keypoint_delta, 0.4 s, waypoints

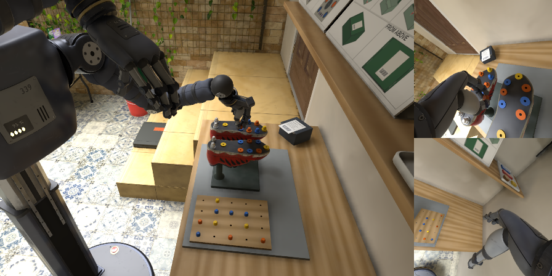R -105 230 415, 0 100 0, 89 0 -45, 96, tips 15 -12 123, 21 106 124, 4 106 125, -13 107 122, -28 104 102. L 131 582 831, 0 100 -1, -68 -1 -73, 8, tips 15 -34 124, 23 -58 126, 6 -57 125, -10 -41 58, -22 -41 52. Base. Camera 843, 0 61 79, 100 0 0

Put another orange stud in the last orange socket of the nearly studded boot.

R500500500 L514502590508501506494500498t501493498i499503499m500502499r500500500l501500500 B500500500
